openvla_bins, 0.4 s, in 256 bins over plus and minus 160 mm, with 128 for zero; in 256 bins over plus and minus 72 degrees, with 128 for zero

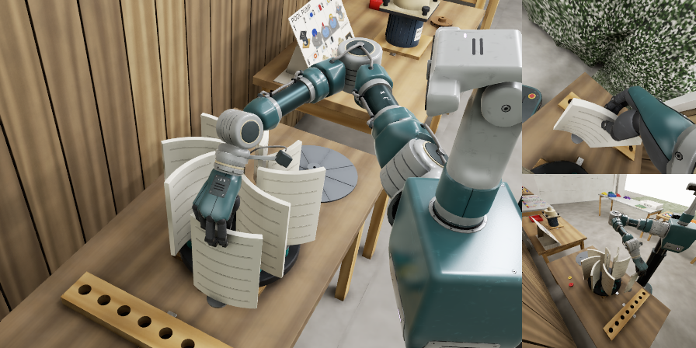R -77 126 1085, -5 77 64, -38 58 -72, 5, tips 15 37 124, 24 57 125, 6 57 125, -10 43 56, -22 42 51. Base. Camera 1801, 4 -76 -64

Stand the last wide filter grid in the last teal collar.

144 107 144 127 148 144 0 128 128 128 128 128 128 128 128 128 128 128 128 128 128 128 128 128 128
